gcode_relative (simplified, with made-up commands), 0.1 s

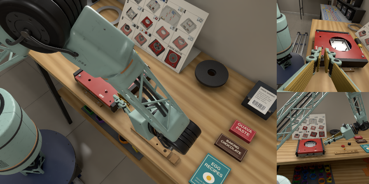R -23 -573 126, 72 49 -49, 56 -83 1, 9. Base. Camera -534 -585 947, 54 -6 -84, -12 -99 0

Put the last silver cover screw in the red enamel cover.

G91 G1 X6.5 Y9.9 Z-6.9 A1.9 B-2.6 C1.9 S0.0
